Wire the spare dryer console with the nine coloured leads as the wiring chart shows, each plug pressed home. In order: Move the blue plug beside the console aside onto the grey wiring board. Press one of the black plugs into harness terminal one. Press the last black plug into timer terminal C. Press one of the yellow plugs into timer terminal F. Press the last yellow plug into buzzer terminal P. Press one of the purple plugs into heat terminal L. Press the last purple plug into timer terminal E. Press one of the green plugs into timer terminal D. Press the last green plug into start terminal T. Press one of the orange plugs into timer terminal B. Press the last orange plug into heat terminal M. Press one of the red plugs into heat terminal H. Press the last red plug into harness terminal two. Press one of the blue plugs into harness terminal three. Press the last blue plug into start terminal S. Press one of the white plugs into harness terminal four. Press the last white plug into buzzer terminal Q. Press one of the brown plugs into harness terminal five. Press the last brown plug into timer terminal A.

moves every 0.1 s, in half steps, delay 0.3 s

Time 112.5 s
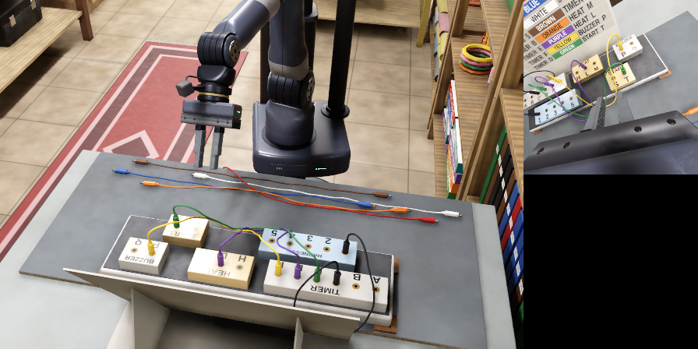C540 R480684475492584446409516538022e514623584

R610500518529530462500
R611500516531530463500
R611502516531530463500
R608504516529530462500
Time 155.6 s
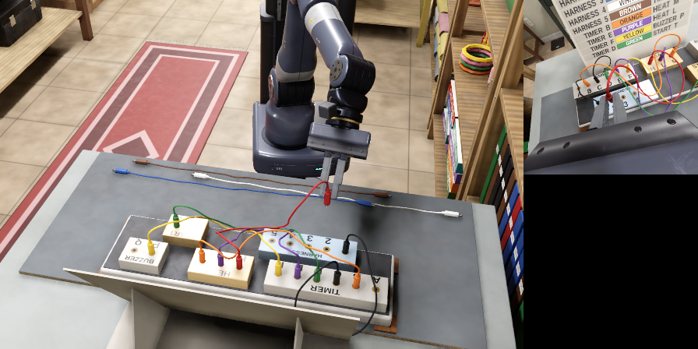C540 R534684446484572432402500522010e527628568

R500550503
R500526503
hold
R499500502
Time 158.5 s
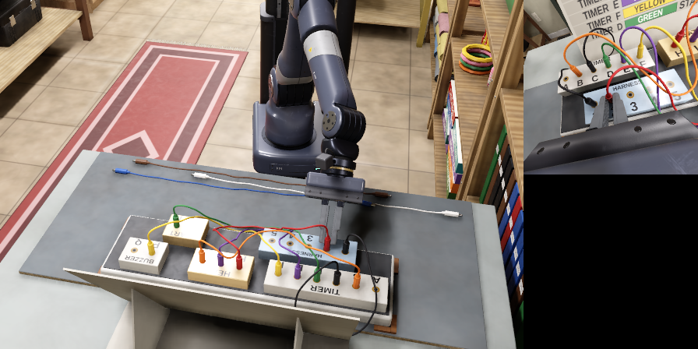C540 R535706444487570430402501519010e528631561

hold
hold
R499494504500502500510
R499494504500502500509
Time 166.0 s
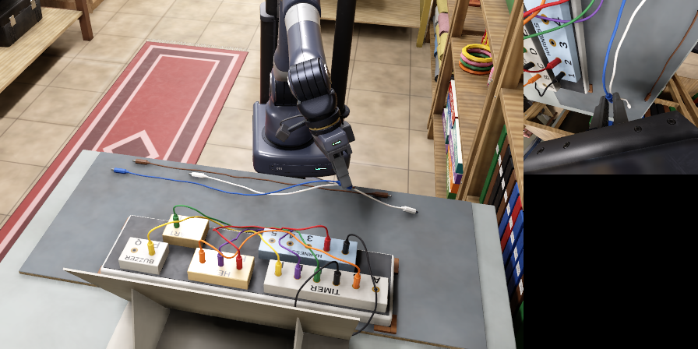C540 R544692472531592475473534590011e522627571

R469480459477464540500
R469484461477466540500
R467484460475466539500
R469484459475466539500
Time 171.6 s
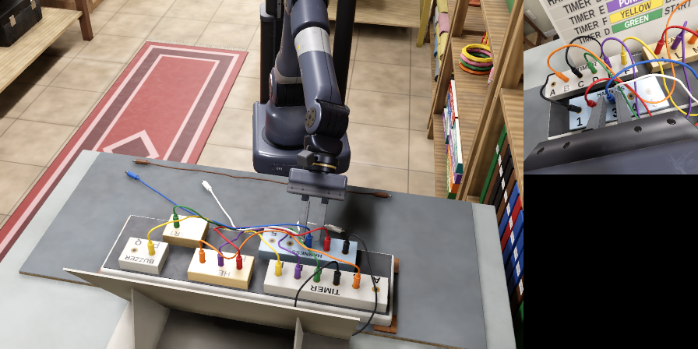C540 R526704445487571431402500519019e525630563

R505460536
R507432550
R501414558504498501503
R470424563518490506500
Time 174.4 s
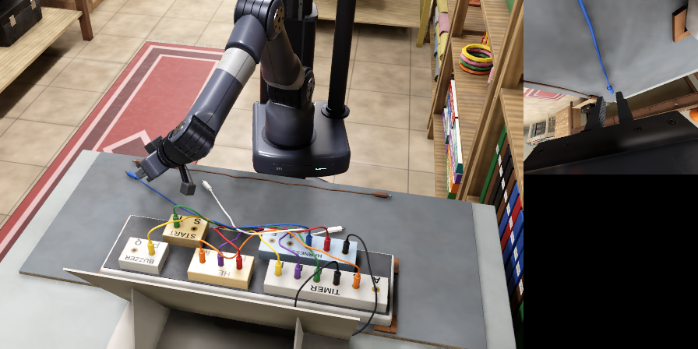C540 R434713505442571540443500418022e499639553

hold
R490504510
R478512519
R472518524
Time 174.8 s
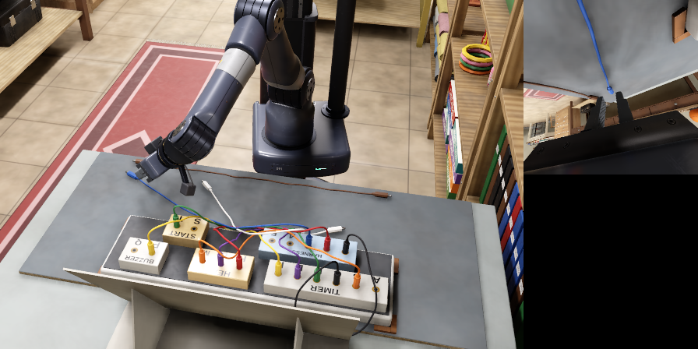C540 R434713505442571540443500418022e499639553

R472522524
R478522519
R484522515
R490520510
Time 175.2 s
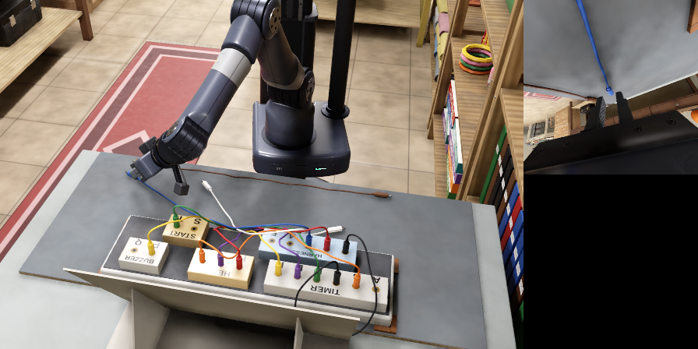C540 R428717509442571540443500418022e496639554

R494516505
R496510505
hold
hold
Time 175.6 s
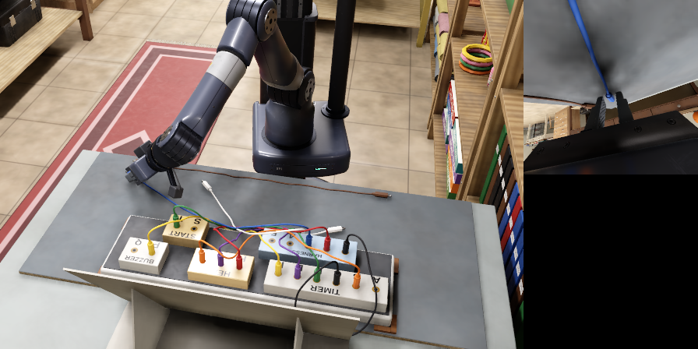C540 R426721511442571540443500418021e495640553

R499504504501502498478
hold
hold
R501504506501500498500
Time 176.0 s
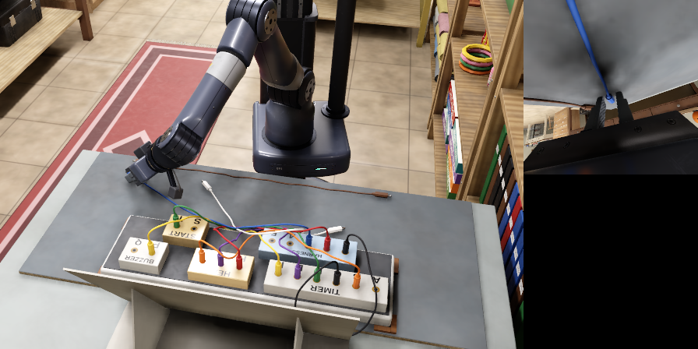C540 R426721511442571540443500418020e495640553

hold
hold
hold
hold
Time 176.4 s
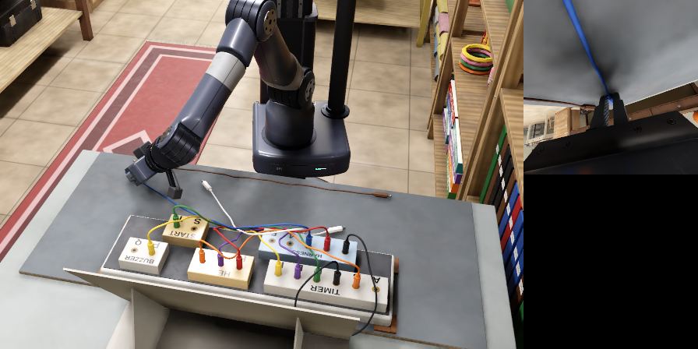C540 R426721511442571540443500418011e495640554

hold
hold
hold
hold
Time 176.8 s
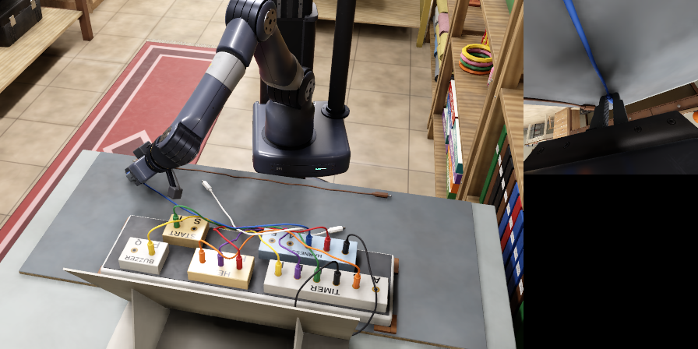C540 R426721511442571540443500418011e495640554

hold
hold
R510482497
R518458489497504498500
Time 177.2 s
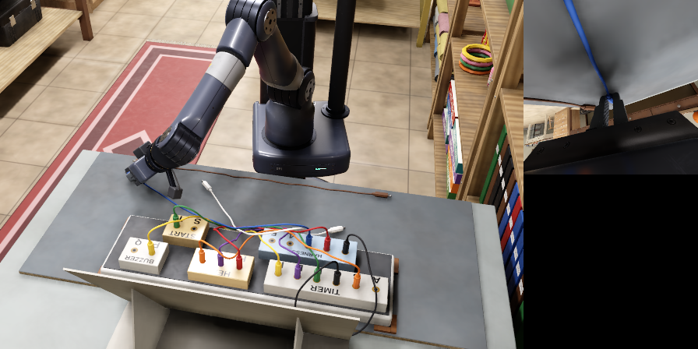C540 R426721511442571540443500418011e495640554

R526440472483510492500
R533434460470518487500
R539434452461524485500
R541436446456526482500
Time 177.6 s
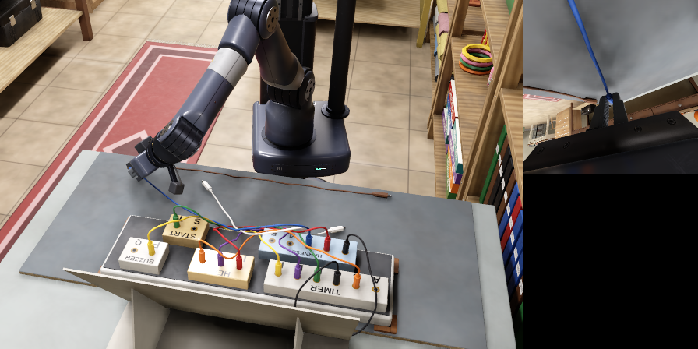C540 R429714508445574538440497420011e497638555

R541436443454526481500
R538436443453526482500
R540438440453528482500
R541446443454528481500
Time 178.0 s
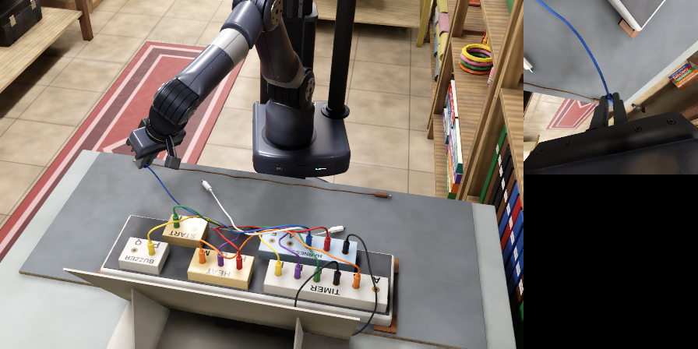C540 R438699496462590521425483436011e498636559

R542458441453526482500
R543468443453526482500
R545478444454526481500
R545482444452528481500
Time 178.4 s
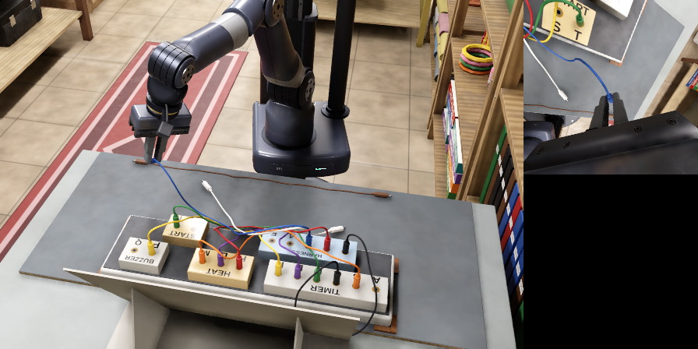C540 R447687483476597494411476461011e499634561

R545484444453528482500
R545484444453526482500
R542486444453526482500
R540488447453526482500
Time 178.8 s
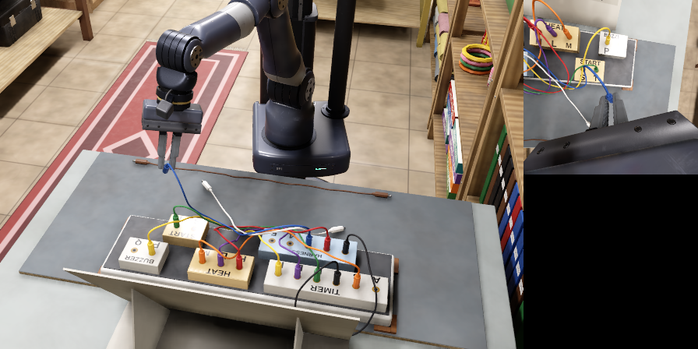C540 R457683470486592464402481489011e503631567

R533508457461522485500
R524536468468518489500
R513560482479512492500
R505574496488506496500
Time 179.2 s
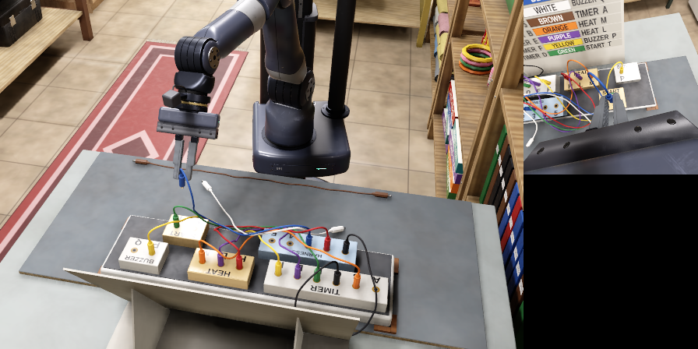C540 R466681458488578438401494512011e507628571

R500568500
R499550502498502499500
R500524503
R500508503
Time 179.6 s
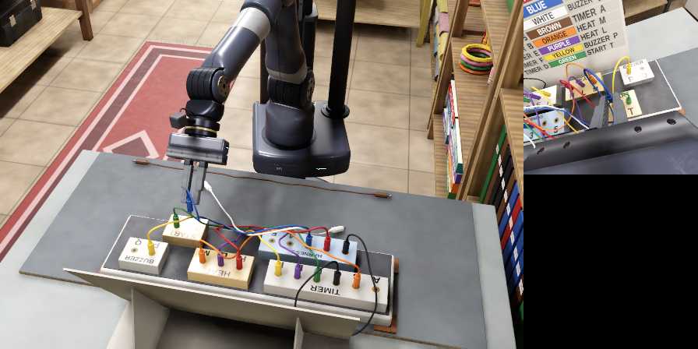C540 R467696456487571431402500519011e507628570

hold
hold
hold
R504508501
R507518500
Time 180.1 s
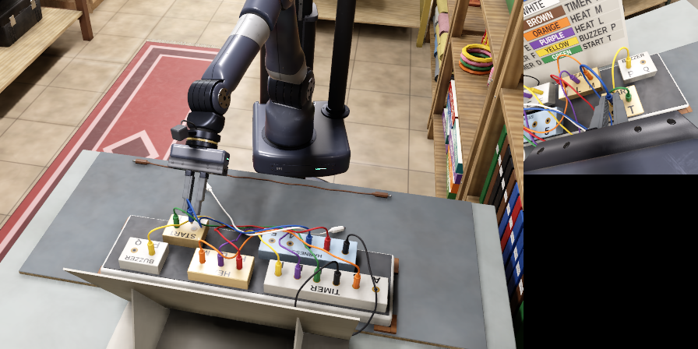C540 R467699456487571431402500519011e507629570

R506522502
R502520501
R502518501
R500522503
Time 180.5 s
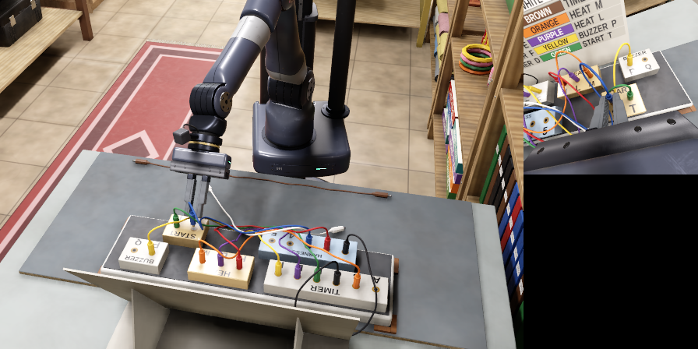C540 R468702456486571431402500519011e507629569

R502526501
R502530501
hold
R500520503504498498500
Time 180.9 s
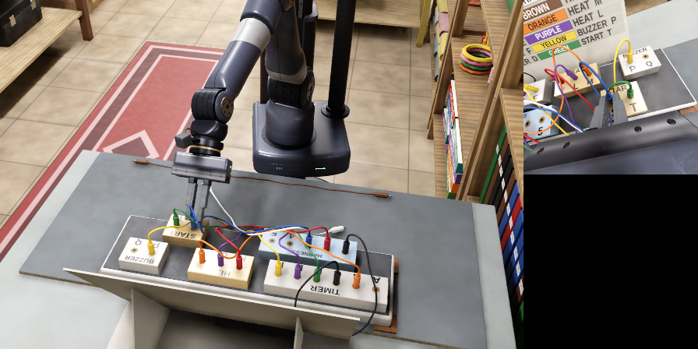C540 R468704456486570430402500520011e506629568

R500512503
R500506503
R500500503
R500496503
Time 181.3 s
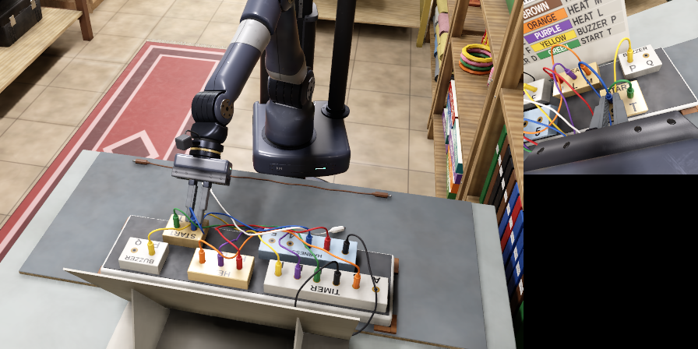C540 R468705456486569429402500519011e506629568

hold
R500494503
hold
hold
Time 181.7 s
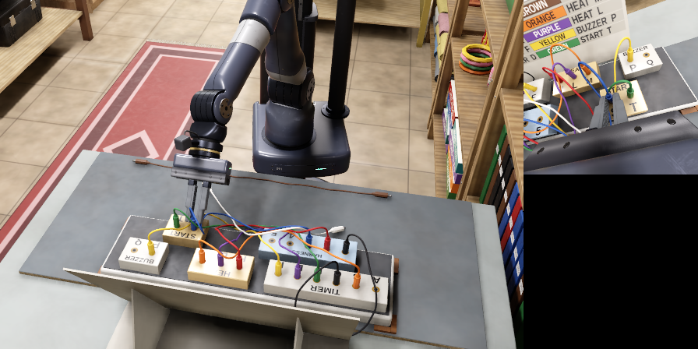C540 R468705456487571430402500519011e506629568

R500494503500500500510
R500494503500500500508
hold
hold
R503492510
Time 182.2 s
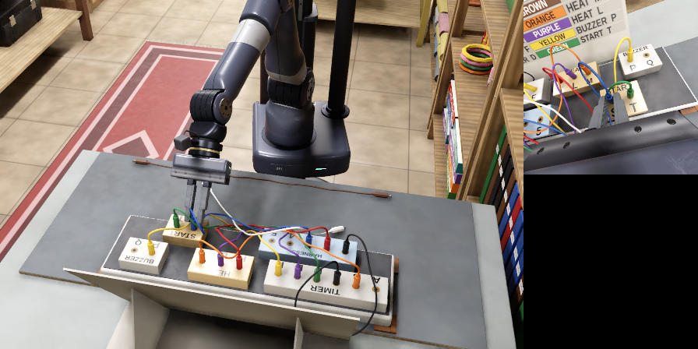C540 R468704456487571431402500519021e506629568

R505476524
R507452540
R510428550
R527422548506504495503
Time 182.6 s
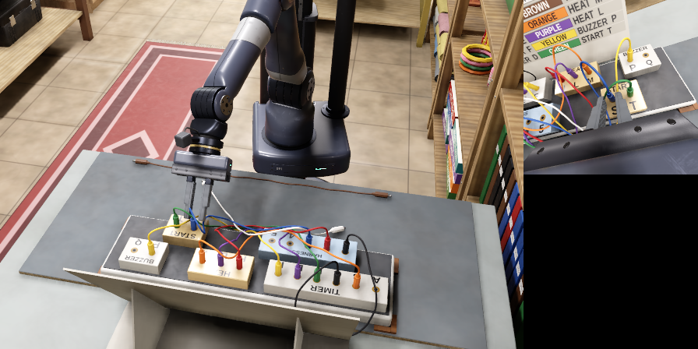C540 R469702458487571431402500519019e507628571

R552434534517510488500
R577454518528516479500
R592478502535522474500
R599494492537524471500
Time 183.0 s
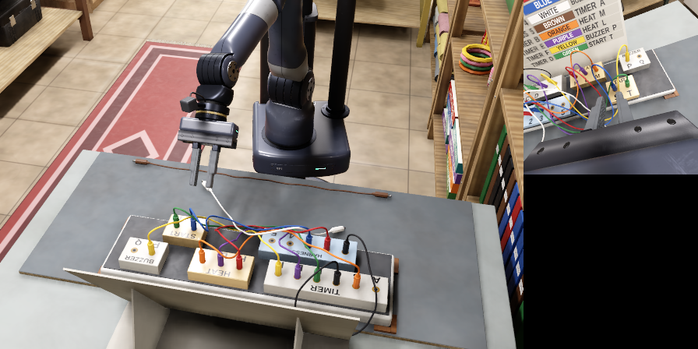C540 R476686468488575435403504522022e513624583

R603500490539524469500
R604500491540522467500
R607502491540522467500
R607506491540522467500
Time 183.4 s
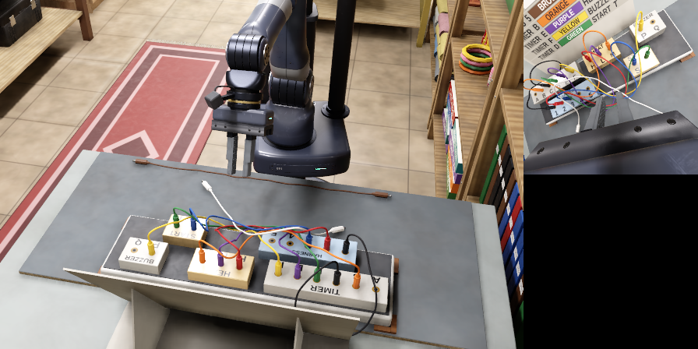C540 R497683467497591459410515541022e515626574

R606510492539522469500
R599526495539524469500
R585550497539524469500
R564574501536520469500
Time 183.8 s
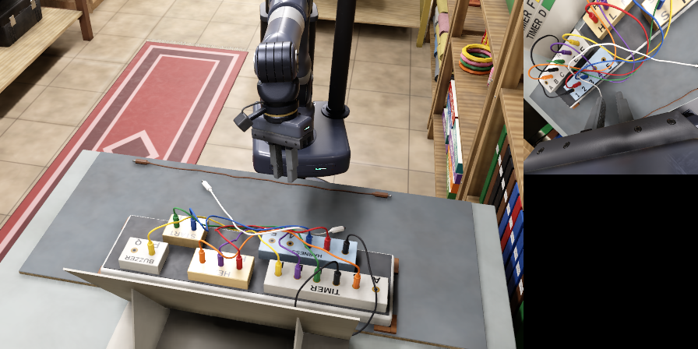C540 R520684466515598487423520561022e517633558

R542590504531518473500
R522580507523514480500
R512560507515508486500
R506534505508504493500
